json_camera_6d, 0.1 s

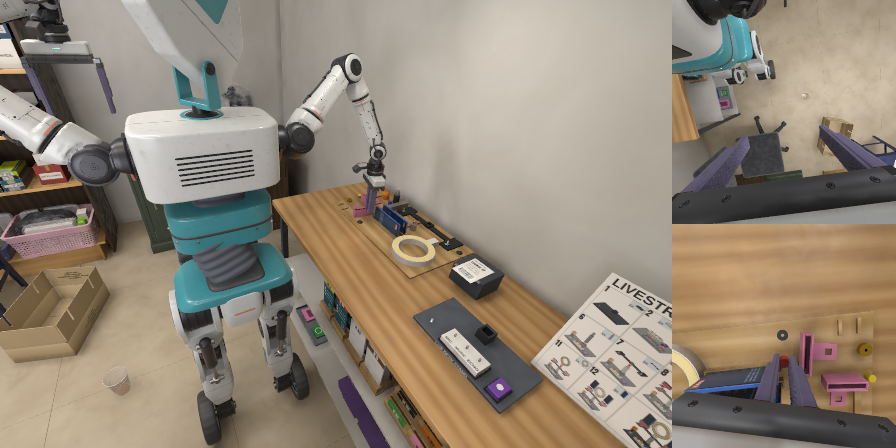R 143 -64 1279, -6 82 56, -25 -56 79, 16. L -711 -321 841, -6 83 56, -88 22 -42, 128. Base. Camera 720, 6 -83 -56
{"right": {"position": [0.143, -0.064, 1.279], "rotation": [-0.967, 0.091, -0.236, -0.246, -0.561, 0.791], "gripper": 0.016}, "left": {"position": [-0.711, -0.321, 0.841], "rotation": [0.472, 0.517, -0.714, -0.879, 0.220, -0.423], "gripper": 0.128}, "base": [0.000, 0.000, 0.000]}

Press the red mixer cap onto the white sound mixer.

{"right": {"position": [0.151, -0.097, 1.254], "rotation": [-0.968, 0.087, -0.237, -0.244, -0.558, 0.793], "gripper": 0.008}, "left": {"position": [-0.712, -0.321, 0.841], "rotation": [0.472, 0.517, -0.714, -0.879, 0.220, -0.422], "gripper": 0.128}, "base": [0.000, 0.000, 0.000]}
